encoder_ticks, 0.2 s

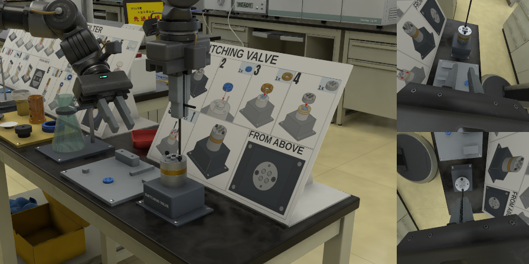R joints 101 -1 -126 70 -59 22 -125, 600 -68 193, 0 0 -100, 95 31 0, 3. L joints 53 33 -61 78 -57 10 -144, 570 113 124, 7 -78 -62, -100 -9 0, 24. Torso joints 834. Base. Camera 194 -764 423, 51 80 -32, 84 -54 0
3194,2041,620,2846,1376,2295,626,3,2647,2428,1348,2941,1403,2164,408,24,834,0,0,2048

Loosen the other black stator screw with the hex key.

3200,2101,653,2904,1391,2262,674,0,2647,2428,1348,2942,1403,2162,409,24,834,0,0,2048
